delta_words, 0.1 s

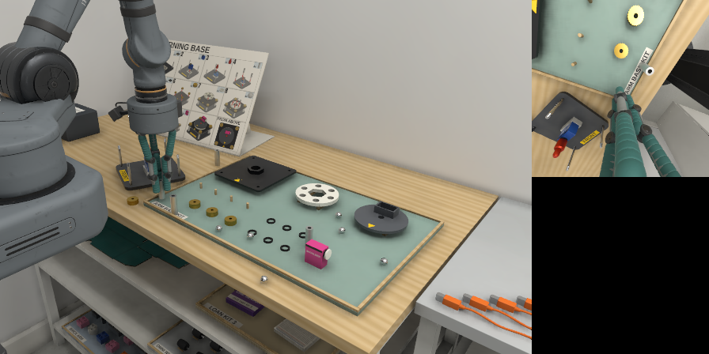R -230 470 935, 0 100 1, 44 0 -90, 12. Camera 1319, 0 43 90, 100 -1 0

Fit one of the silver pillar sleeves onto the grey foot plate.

R left 2 up 32 away 12 close 12
